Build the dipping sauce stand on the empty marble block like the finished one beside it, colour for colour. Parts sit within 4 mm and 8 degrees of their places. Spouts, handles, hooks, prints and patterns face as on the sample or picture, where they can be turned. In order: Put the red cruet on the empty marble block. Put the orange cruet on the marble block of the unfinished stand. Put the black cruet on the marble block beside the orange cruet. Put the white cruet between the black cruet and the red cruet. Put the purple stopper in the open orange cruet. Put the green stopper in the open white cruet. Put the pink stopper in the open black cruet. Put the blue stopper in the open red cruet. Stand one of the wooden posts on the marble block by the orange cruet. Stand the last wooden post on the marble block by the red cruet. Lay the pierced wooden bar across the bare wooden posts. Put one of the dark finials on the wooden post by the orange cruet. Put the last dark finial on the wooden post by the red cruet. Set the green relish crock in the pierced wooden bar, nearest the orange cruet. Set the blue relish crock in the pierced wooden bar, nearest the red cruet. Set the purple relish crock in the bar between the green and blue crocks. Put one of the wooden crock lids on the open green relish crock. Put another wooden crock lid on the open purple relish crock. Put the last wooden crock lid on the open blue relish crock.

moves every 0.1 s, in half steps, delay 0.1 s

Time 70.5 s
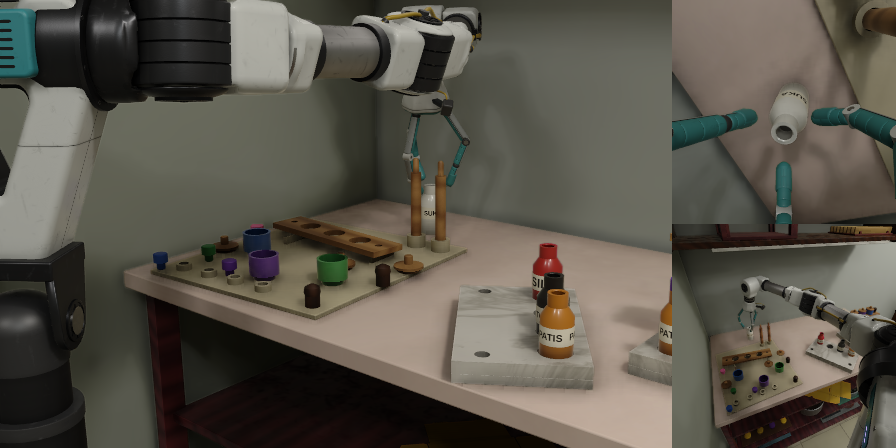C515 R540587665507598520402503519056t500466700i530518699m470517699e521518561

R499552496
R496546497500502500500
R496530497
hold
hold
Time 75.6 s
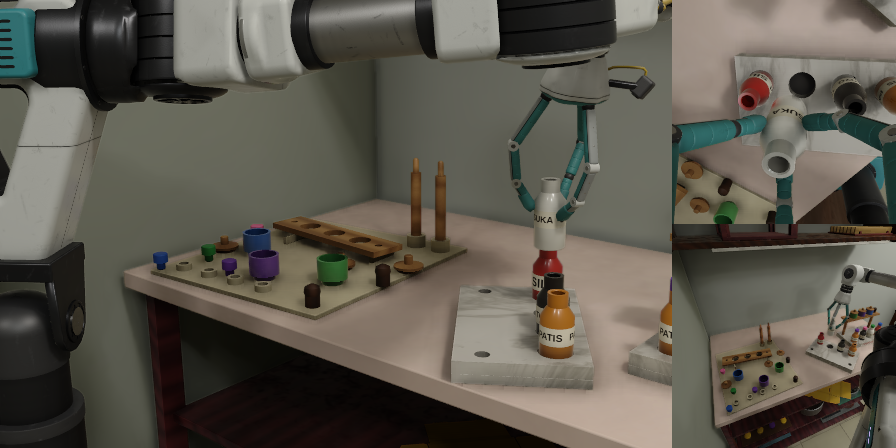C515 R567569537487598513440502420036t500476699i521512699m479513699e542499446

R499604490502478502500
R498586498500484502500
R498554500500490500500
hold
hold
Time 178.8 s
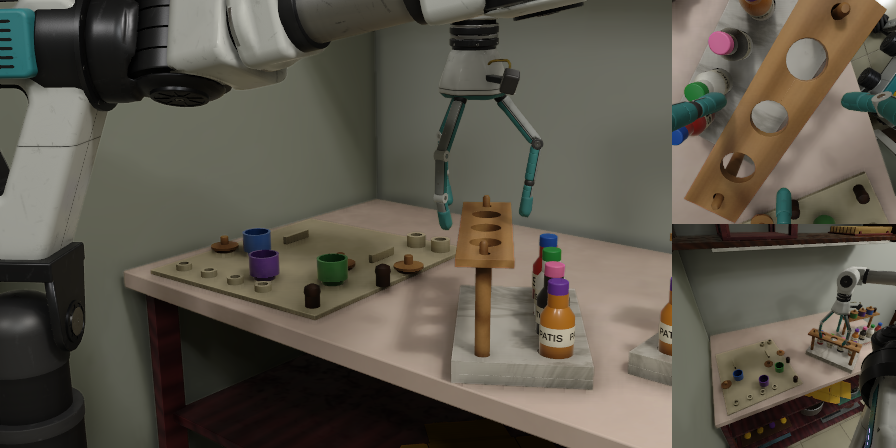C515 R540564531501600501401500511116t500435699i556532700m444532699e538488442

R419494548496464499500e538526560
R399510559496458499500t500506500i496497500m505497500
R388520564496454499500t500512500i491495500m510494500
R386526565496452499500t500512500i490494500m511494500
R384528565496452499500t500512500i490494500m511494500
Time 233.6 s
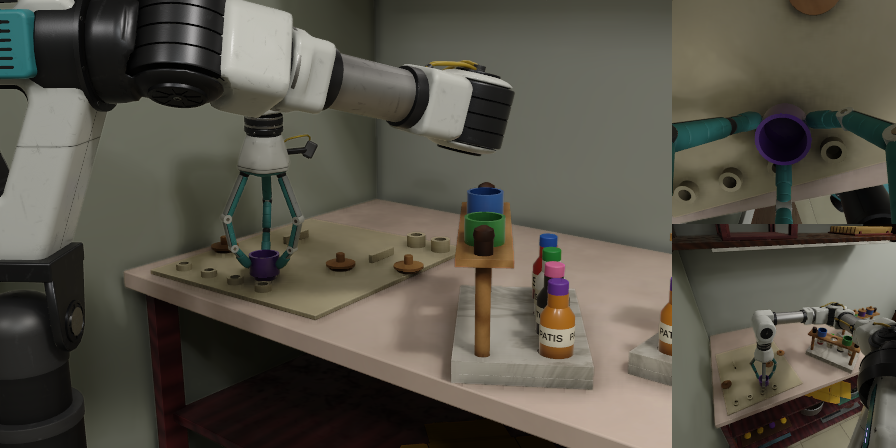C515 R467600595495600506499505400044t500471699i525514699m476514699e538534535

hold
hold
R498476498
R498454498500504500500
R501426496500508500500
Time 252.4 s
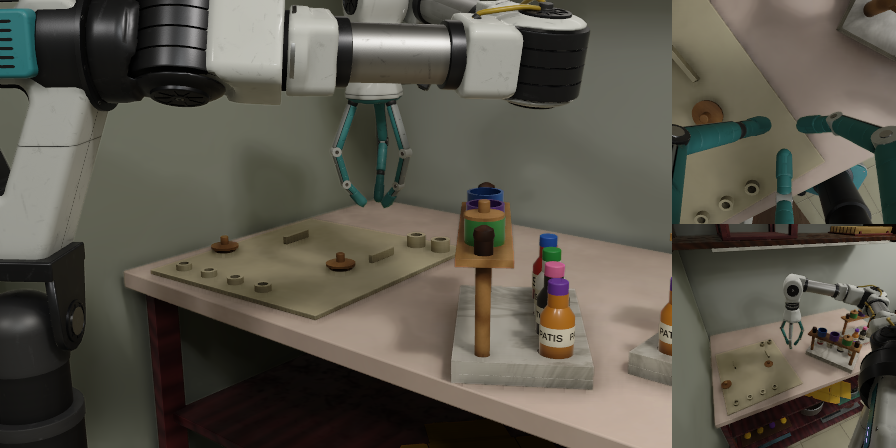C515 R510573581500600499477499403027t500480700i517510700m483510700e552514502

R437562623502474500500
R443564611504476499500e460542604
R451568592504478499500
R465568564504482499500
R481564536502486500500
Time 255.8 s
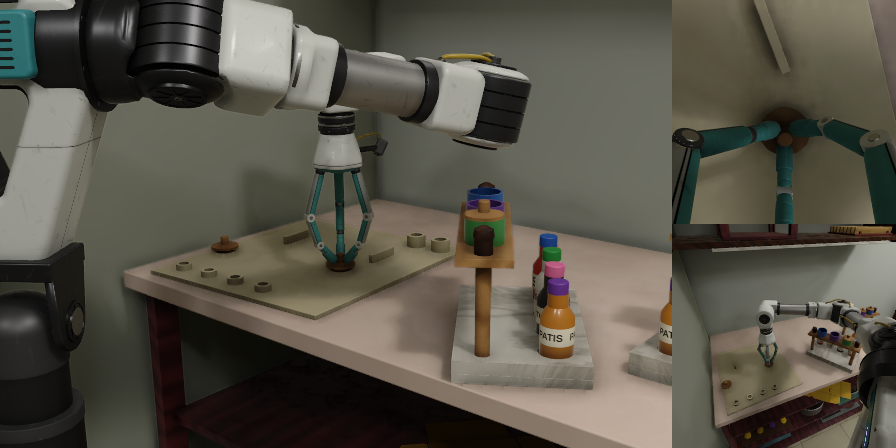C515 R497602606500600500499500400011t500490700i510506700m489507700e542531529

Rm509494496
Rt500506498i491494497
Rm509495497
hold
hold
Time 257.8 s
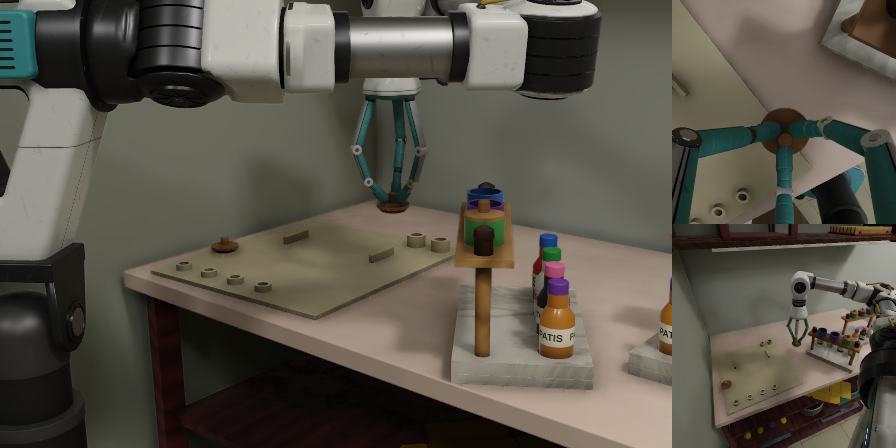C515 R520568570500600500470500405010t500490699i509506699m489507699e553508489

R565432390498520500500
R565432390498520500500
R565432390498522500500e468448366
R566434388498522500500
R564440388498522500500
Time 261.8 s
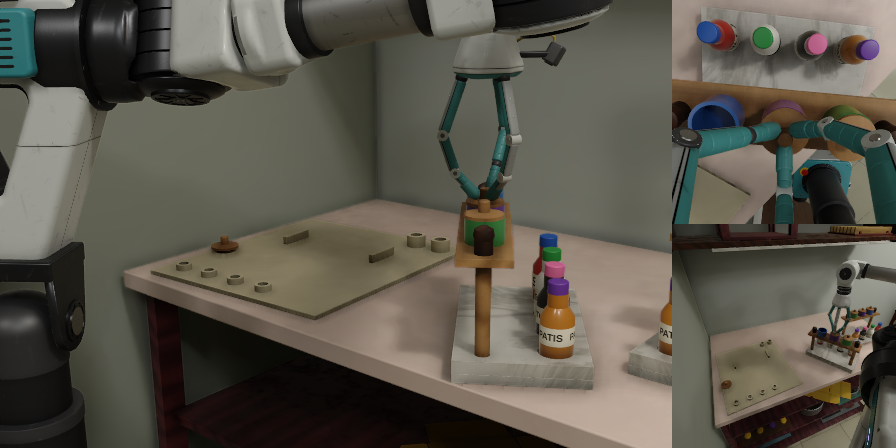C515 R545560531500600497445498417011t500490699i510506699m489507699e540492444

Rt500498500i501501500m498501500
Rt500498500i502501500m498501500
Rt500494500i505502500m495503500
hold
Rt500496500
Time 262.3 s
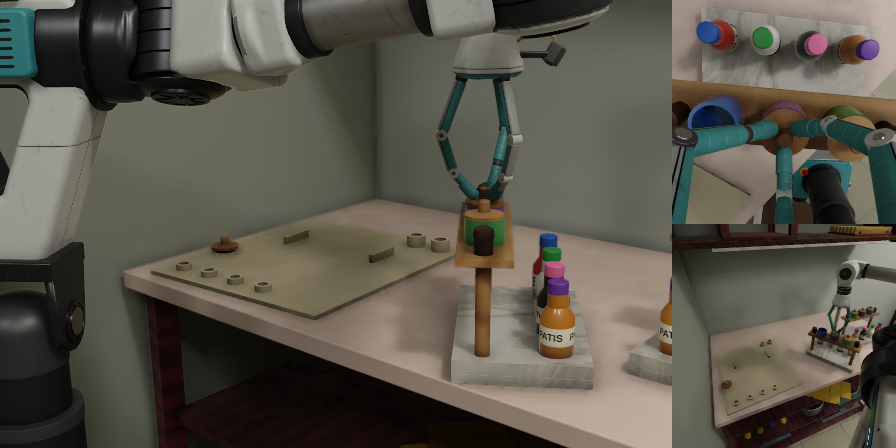C515 R545560531500600497445498417020t500484699i514508699m485509699e540492444

Rm500500501
R498494500m501499500
R498476500
R498456500500498500500
R494438503500496500500
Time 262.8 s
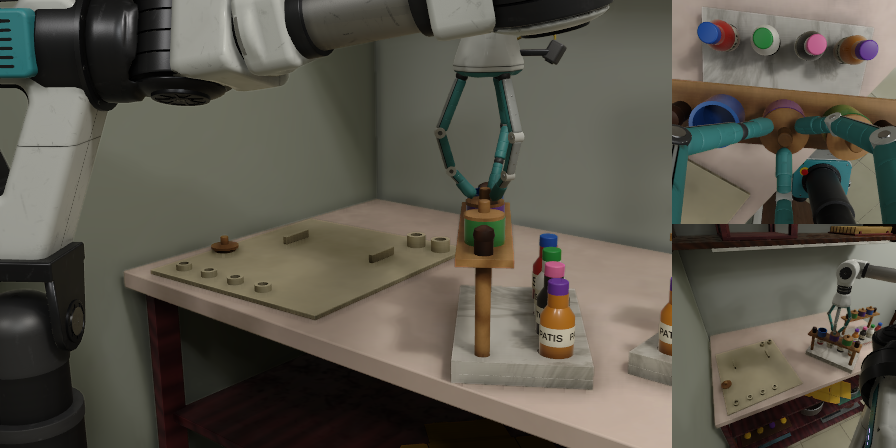C515 R545557531500600497445498417024t500482699i516509700m484509699e540491444

R489432509500494500500
R475448521502492500500
R461472537502490500500
R439498562502486500500e534524563
R418516584502484500500t500498500i502501500m499501500
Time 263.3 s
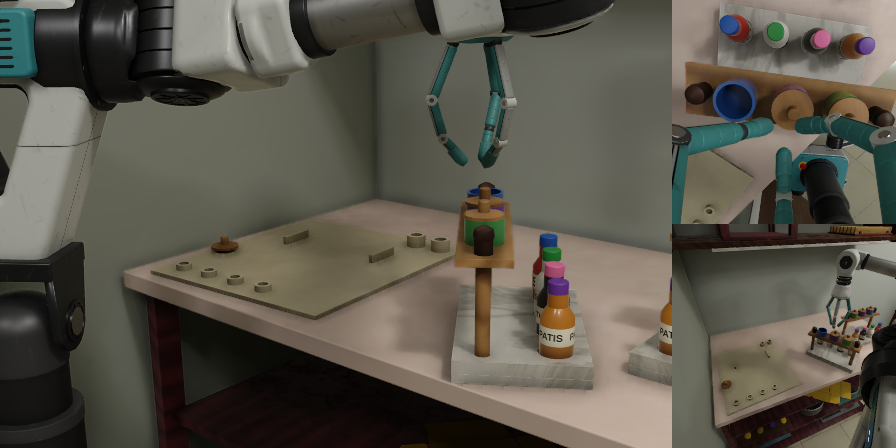C515 R540549536500600498449499414024t500482699i516509700m484509699e543492450

R406528600502482502500
R399534607502482502500
R397536607502482502500
R395538607504480503500
R395540605504480501500
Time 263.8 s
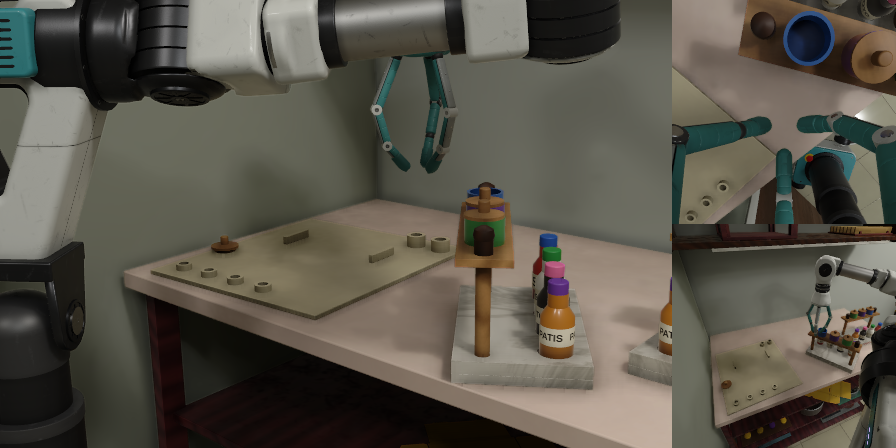C515 R522556556499600499460499408027t500480699i517510700m483510699e552502476

R395542605504480501500
R397542605504482501500
R397542605504482503500
R397542603504480503500
R397542603504480501500
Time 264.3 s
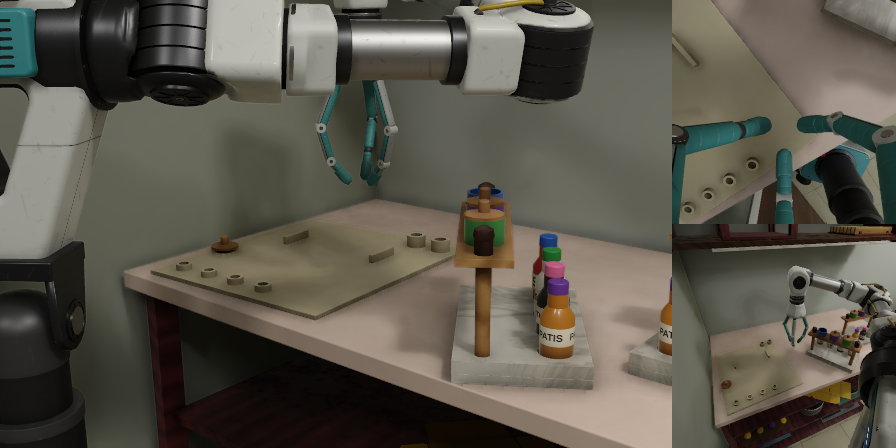C515 R504563575498600500471500404027t500480699i517510700m483510699e552513500

R397542603504480501500e460550632
R397542605504482501500e450542630
R397544603504482501500
R397544603504480501500
R397544603504480501500
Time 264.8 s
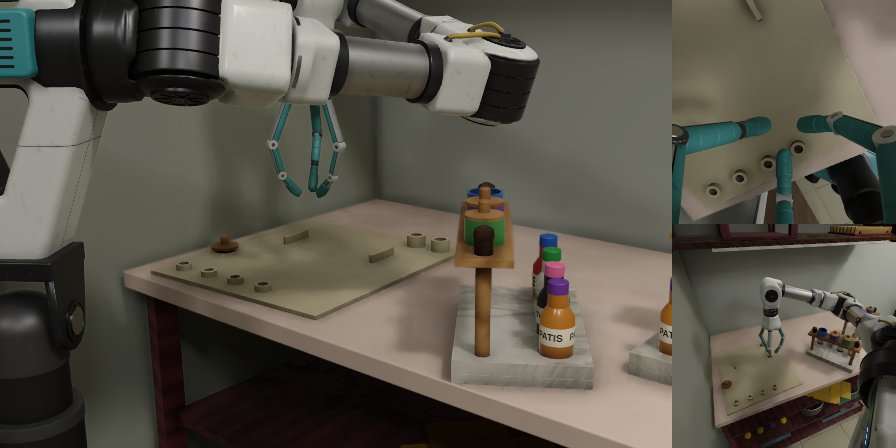C515 R484572596497600502484501401027t500480699i517510700m483510699e544523528

R397544603504480501500
R397546603504482501500
R399546603506482501500
R399546601506482501500
R399546601506480501500
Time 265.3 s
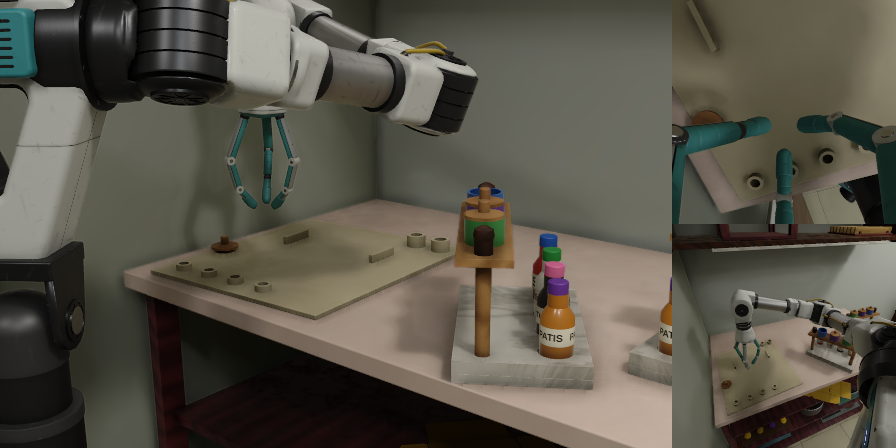C515 R465582617497600503497503400027t500480699i517510700m483510699e528530550

R404546598506480499500
R409546591506482499500
R430546569504486499500
R454544544504490501500
R477530521
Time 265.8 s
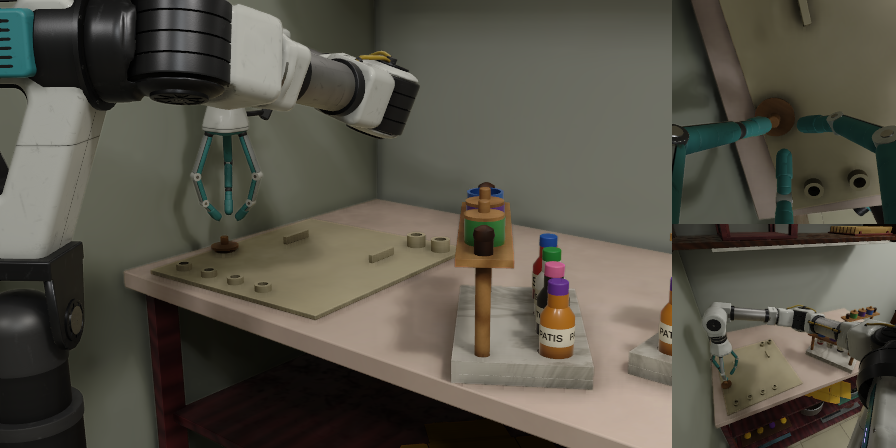C515 R447592635496600505510505401027t500480699i517510700m483510699e509533567

hold
R496504499502498500500
hold
hold
R498498498
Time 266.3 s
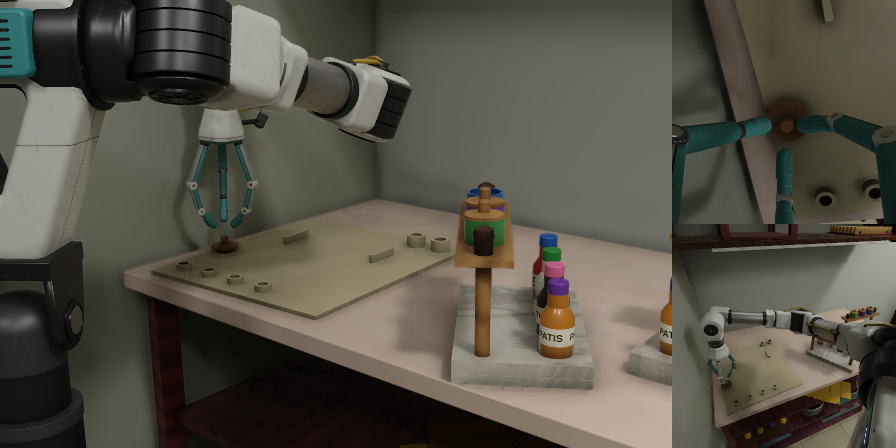C515 R446594636496600506511506401027t500480699i517510700m483510699e508534567

hold
hold
hold
R499498496
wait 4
R496512497
R496528497
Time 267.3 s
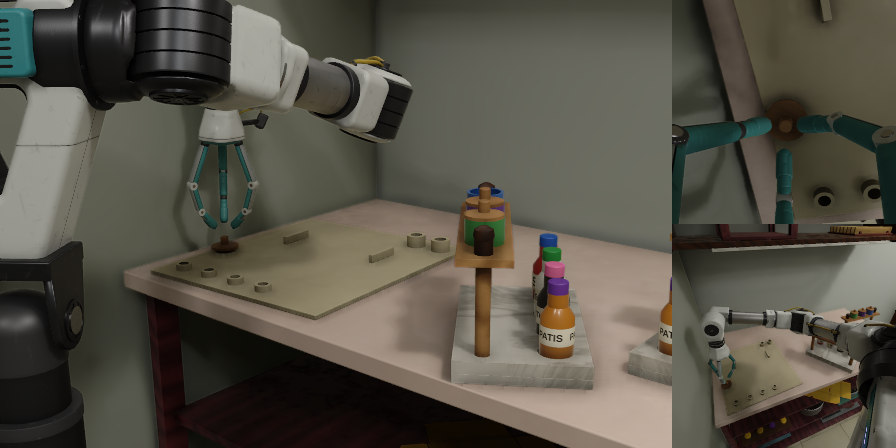C515 R446595636496600506511506401027t500480699i517510700m483510699e508535567

R496542497
R498544498
R498532498
hold
hold
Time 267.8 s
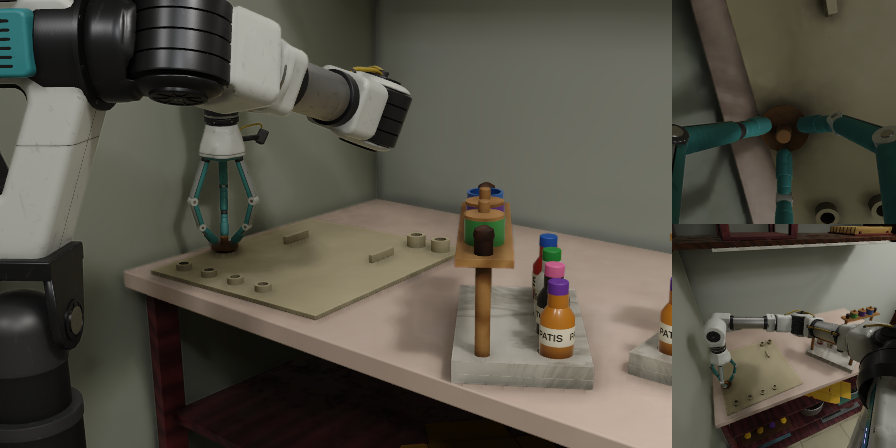C515 R446602636496600505511506401027t500480699i517510700m483510699e508537566

Rt500502500i497498500m502499500
Rt500504500i496497500m504498500
Ri496497500
Rt500504500i495497500m504498500
Rt500504500i495498500m504497500
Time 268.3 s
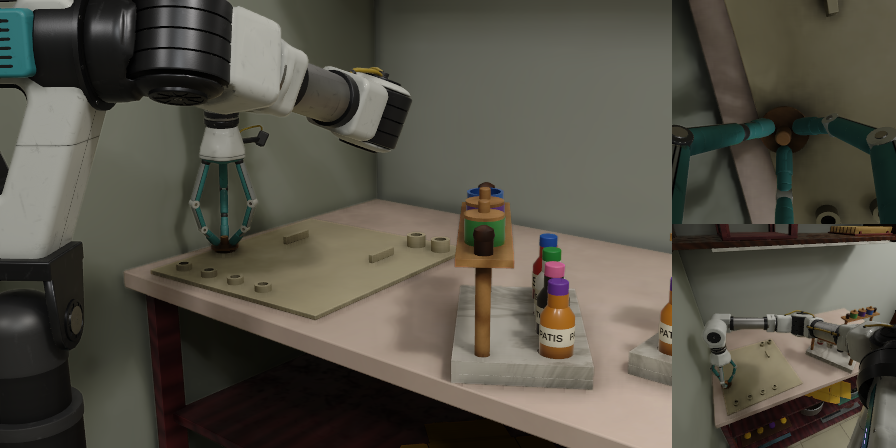C515 R446602636496600506511506401018t500484699i513507700m487508699e508538566

Rt500504500i495498500
Rt500504500i495498500m504497500
Rt500501500i498499499m502499499
Rt500504498i493496497m507496497
Rt500506497i491494496m509495496
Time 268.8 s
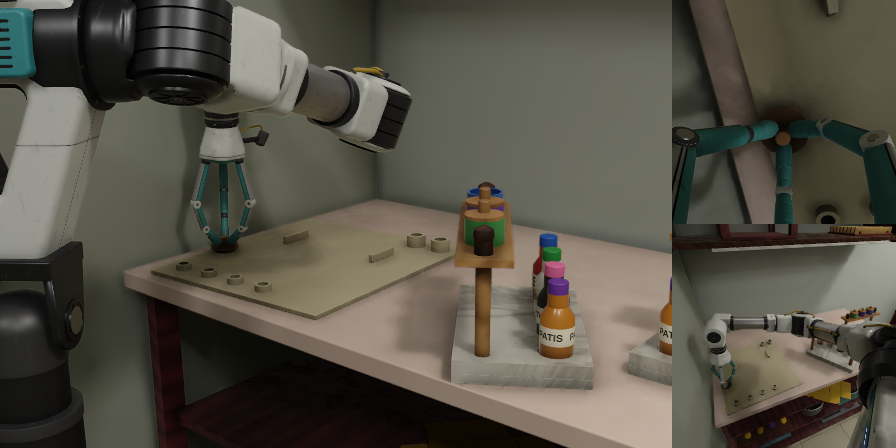C515 R446602636496600506511506401012t500487700i509506700m489506700e508538566

hold
Ri492495497
Ri492496497
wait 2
R498476498500502500500
R498454498500504500500
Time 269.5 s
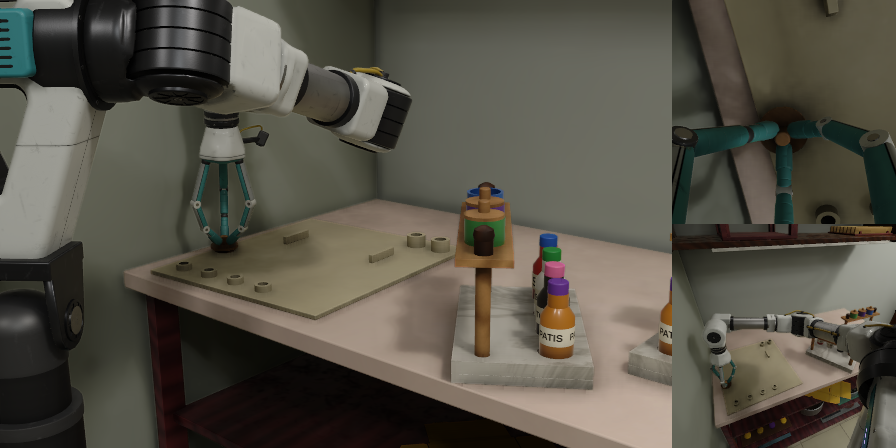C515 R446602636496600506511506401010t500488698i509505699m490506699e508538566

R501426496500508500500
R505412491500510500500
R524410473498514500500
R547418454498516500500
R572430433498518500500
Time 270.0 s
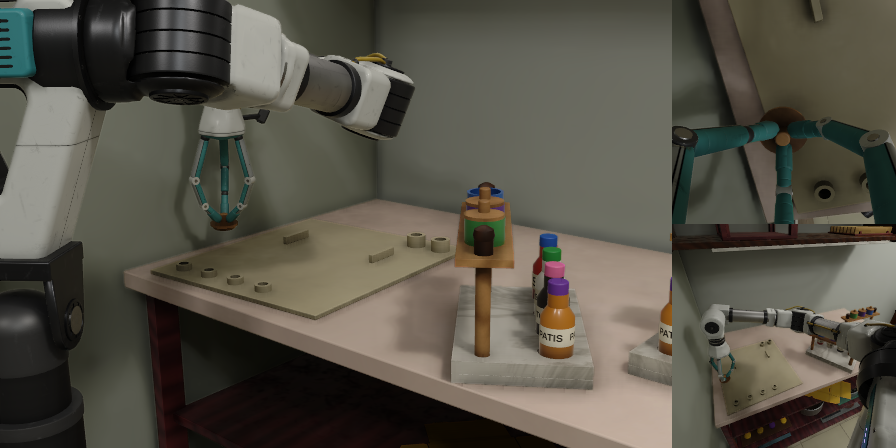C515 R447590635496600506506506400010t500488698i509505699m490506699e510533566

R590436417498520500500
R599442409498520500500
R604446403498522500500
R604450401498522500500e594460402
R606454401498522500500e591454393
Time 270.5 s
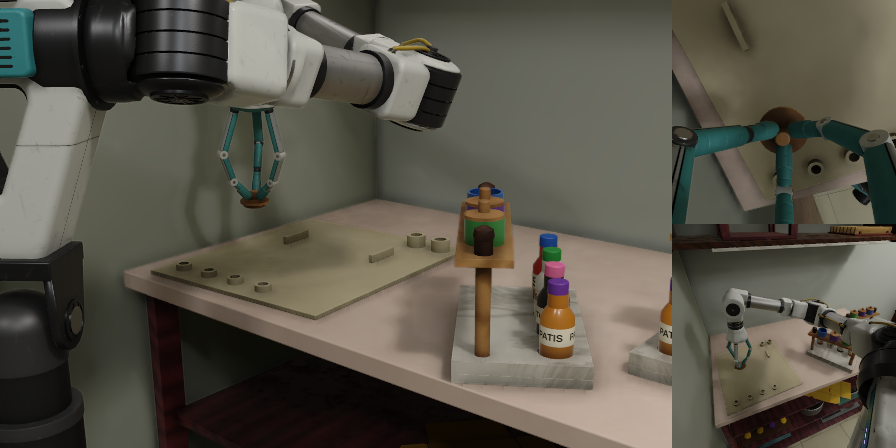C515 R466577618497600506492505401010t500488698i509505699m490506699e529527550

R606454401496520499500
R606458401496520499500
R606458399496520499500
R606460399498522500500
R606460399498522498500
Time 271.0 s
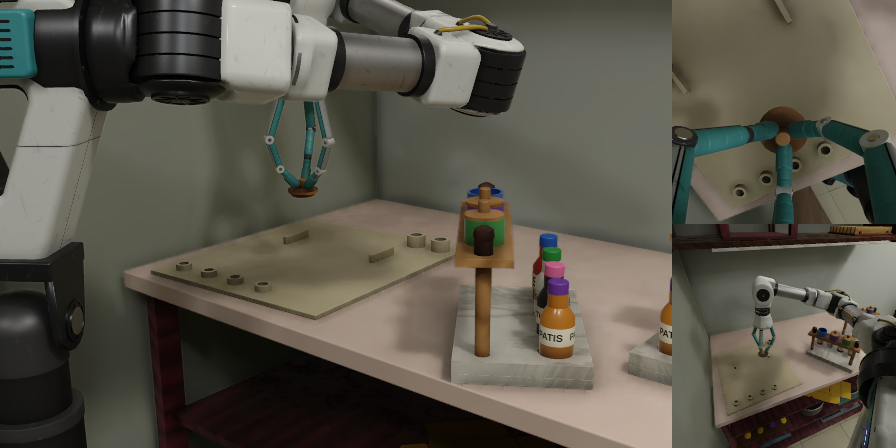C515 R488569599497600505478504403010t500488698i509505699m490506699e545519527

R606462399498522498500
R606462401498522498500
R606462401498522500500
R606460401498520500500
R606462399496520499500
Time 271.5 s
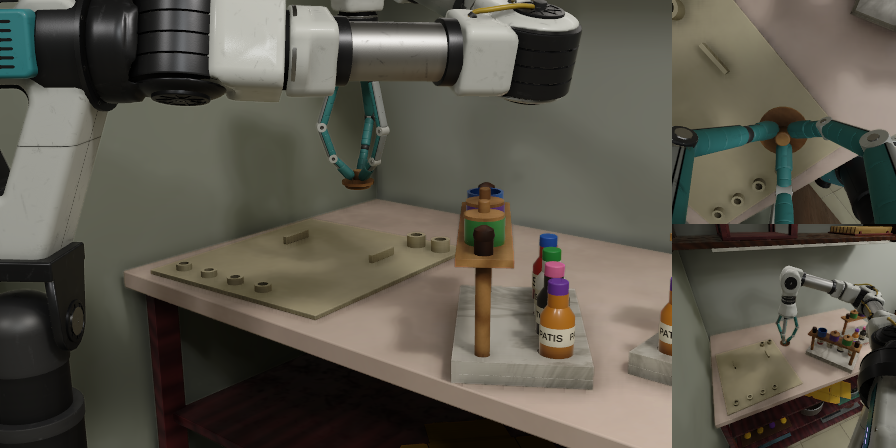C515 R509562580499600505463504407010t500488698i509505699m490506699e552511499

R606462399496520499500
R608462400498522500500
R608462400498522498500
R606464401498522498500
R599468407498520498500
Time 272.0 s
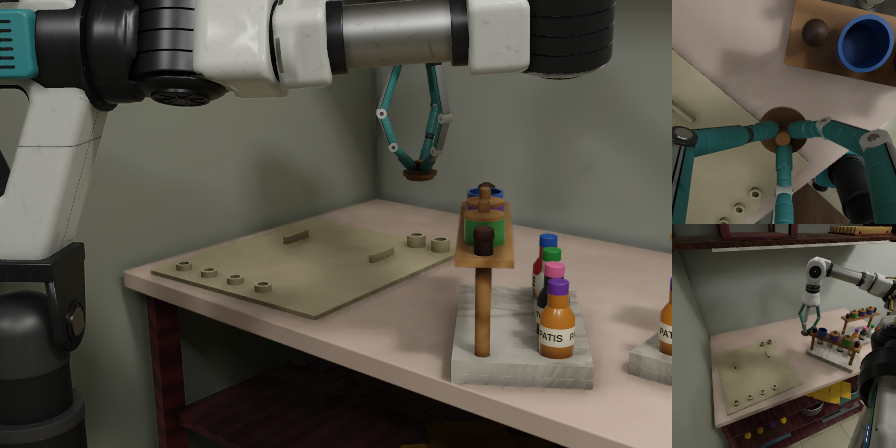C515 R529556563499600504452503412010t500488698i509505699m490506699e552503476

R588476417498518498500
R565492436500514498500
R542510457500510498500
R521514479
R507510491500504500500
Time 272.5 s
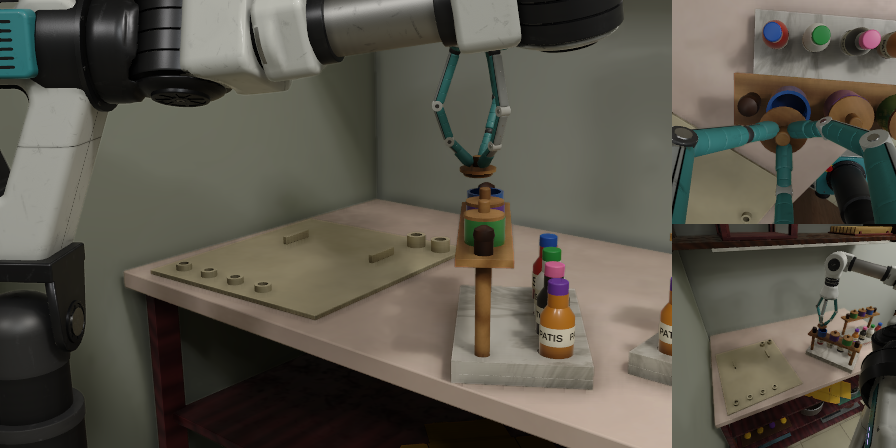C515 R546553548501600504442503419010t500488698i509505699m490506699e546495457

Rt500504499i492495496m508494497
hold
hold
hold
hold
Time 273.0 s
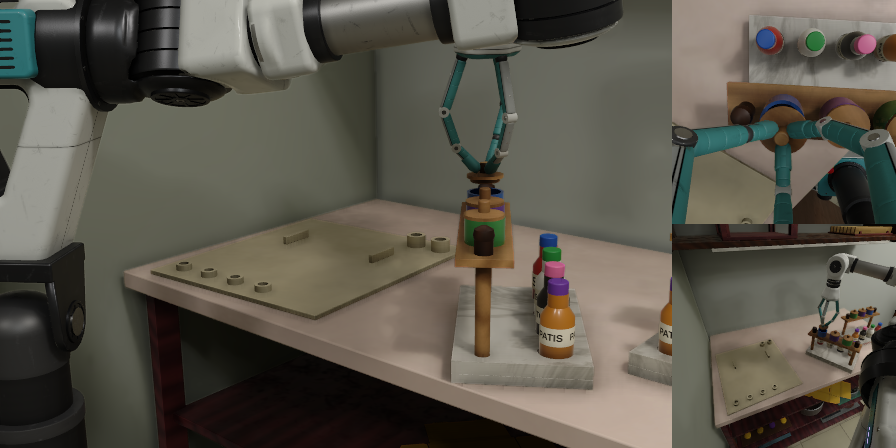C515 R547554547500600503441503420010t500487699i508504699m490505699e546495456

R496498501
hold
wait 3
R498504498504500501500e496506485
R498512498508500499500
R501516496
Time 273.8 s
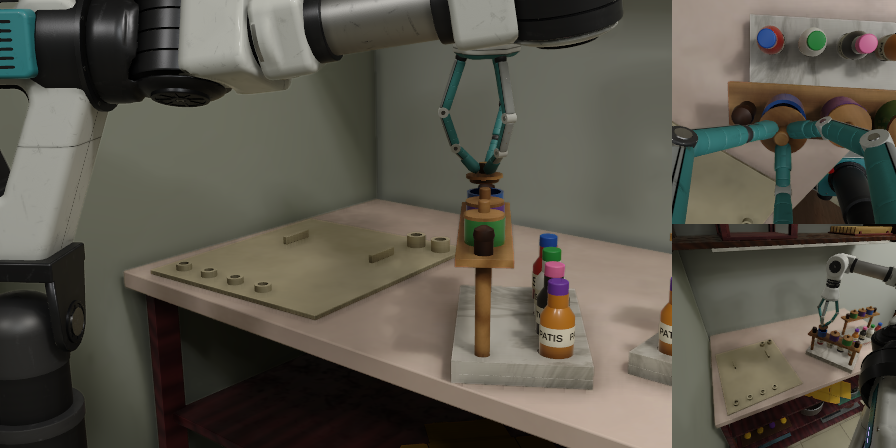C515 R547555547500600504441504420010t500487699i508504699m490505699e546495456

R499514496t500506499i493496498m508496497
R498512498
R498510500
R498510498
R498508498
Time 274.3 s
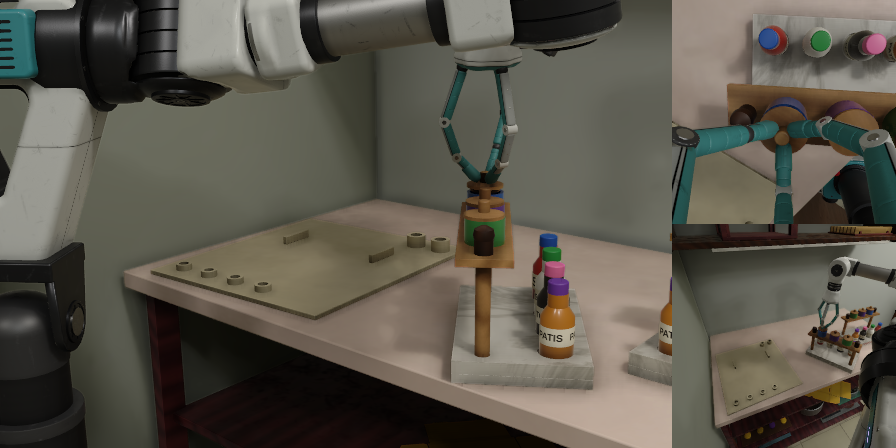C515 R547558547501600507441506420010t500488699i509505699m490506699e545495454

hold
R496502497
hold
hold
hold
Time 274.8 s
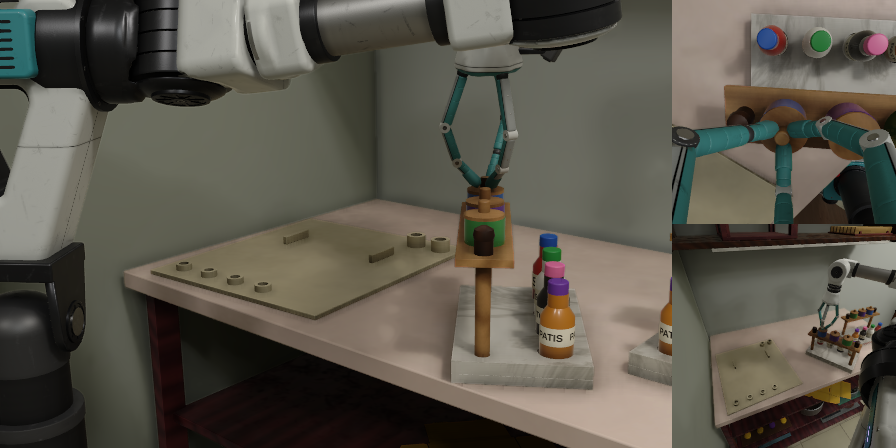C515 R547559547501600507441506420010t500488699i509505699m490505699e545495453

R498498500
Rt500504499i494497498m506496498
Rt500501499i498499499m502499499
Rt500499500i501500500m499500500
Rt500499500i501501500m499501500
Rt500498500i502501500m498501500
Rt500497500i502501500m498501500
Rt500495500i506503500m496502500
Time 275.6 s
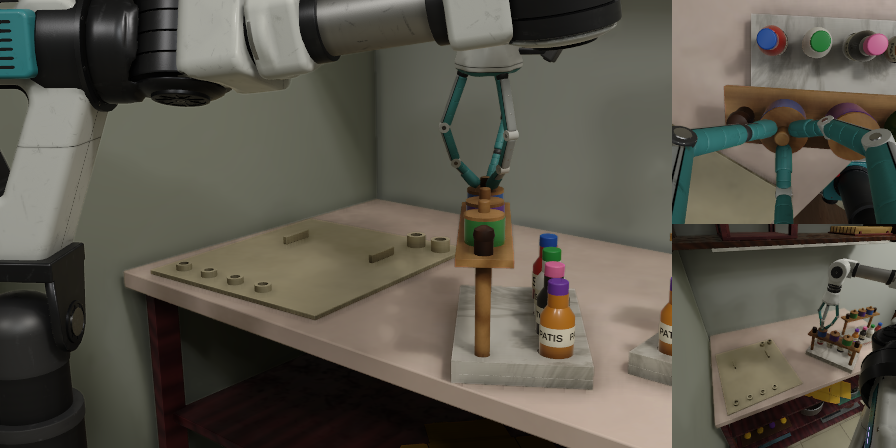C515 R547559547501600507441506420015t500485699i511506699m487507699e545495453

Rt500497500i507504500m497502500
hold
Ri502501500
R496494499i499500500
R496482499
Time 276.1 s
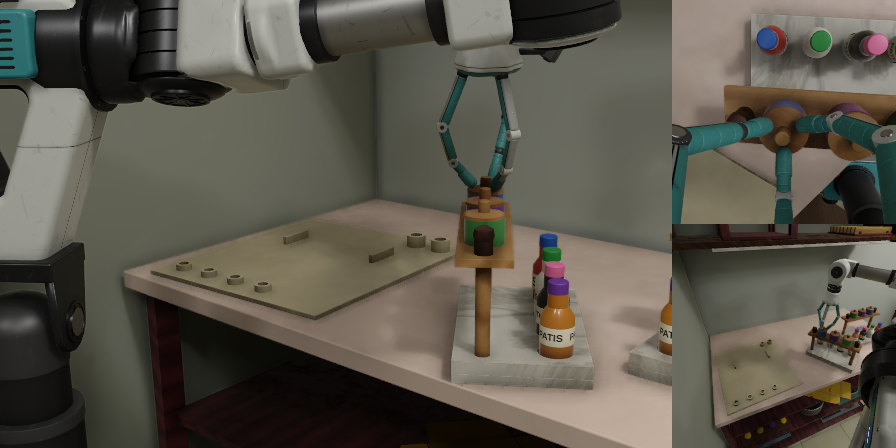C515 R547559547501600507441506420025t500482699i517509699m484509699e545495453

R494464497
R485440490
R474420480
R463408473
R458404468t500497500i503502500m497502500
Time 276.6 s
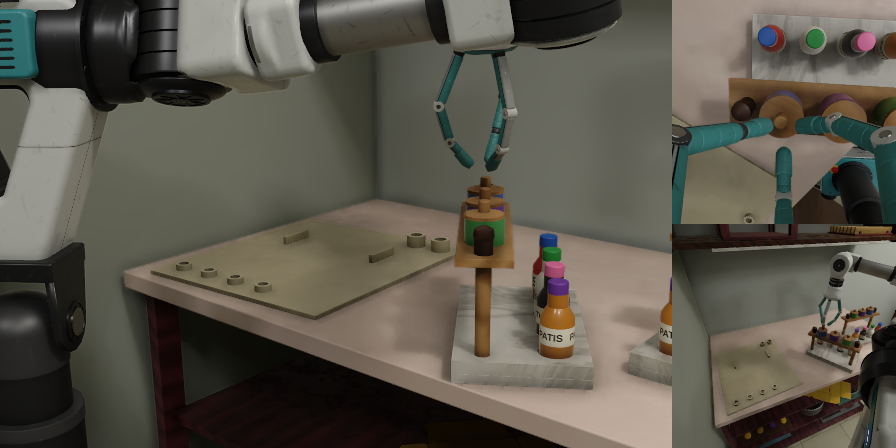C515 R545551546501600507441506420024t500482699i516509699m484509699e545494453

R462418471t500491500i508504500m492505500
R469436476t500490500i509505500m491505500e491480491
R480460485e493482493
R489478492e493482493
Re497492495
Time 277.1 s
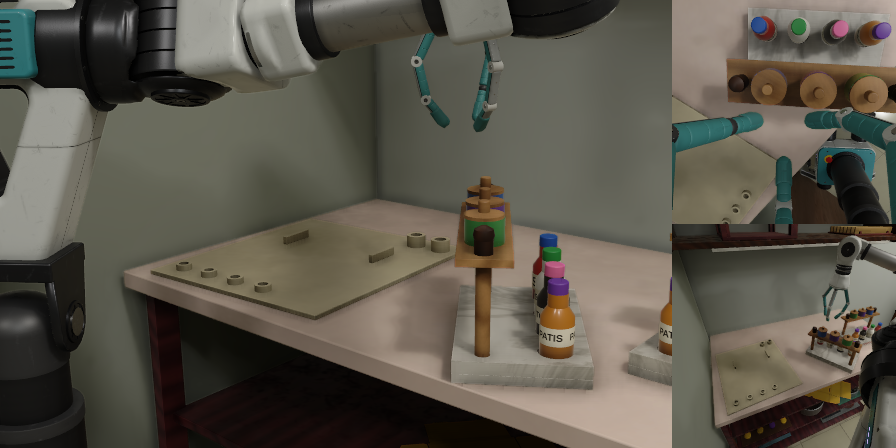C515 R539537541501600507441506420045t500471699i525514699m475514699e543491451

hold
hold
hold
hold
hold
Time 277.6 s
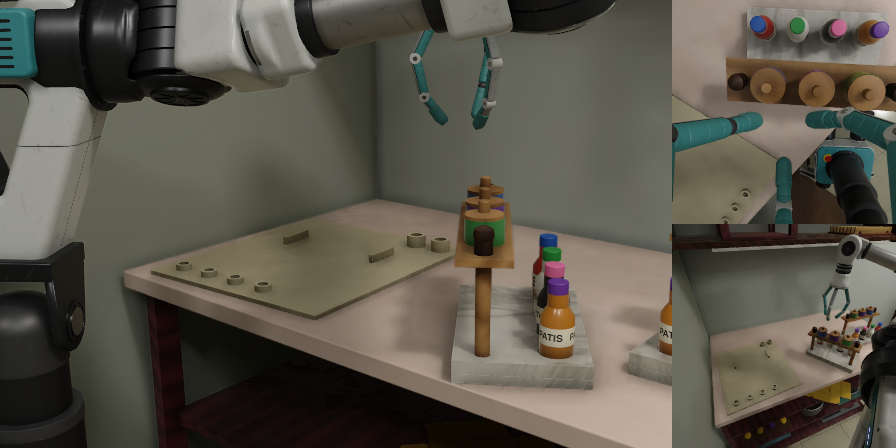C515 R539537541501600507441506420045t500471699i525514699m475514699e543491451

hold
hold
hold
hold
hold
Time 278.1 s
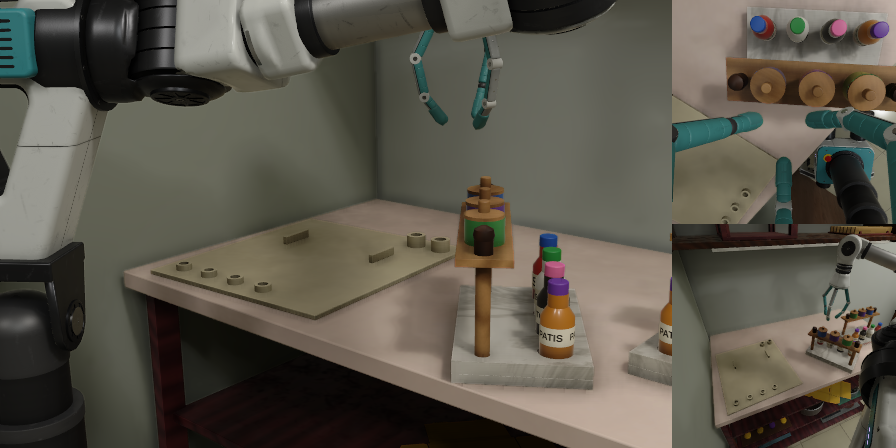C515 R539537541501600507441506420045t500471699i525514699m475514699e543491451

done
